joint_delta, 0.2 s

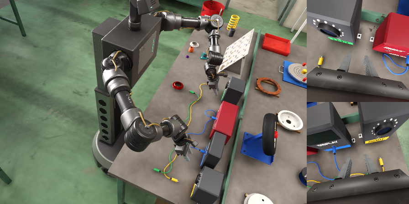R joints 91 48 -118 115 -47 -37 -35, 556 -303 144, 52 3 -85, 4 -100 -1, 38. L joints 92 36 -123 106 -53 -35 -23, 579 290 118, 48 10 -87, 5 -100 -8, 37. Torso joints 818. Base. Camera 517 -983 1255, -19 63 -75, 91 40 11

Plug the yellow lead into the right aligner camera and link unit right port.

R432596486517677431312500 L453636495559643396340500 T502 B500500500
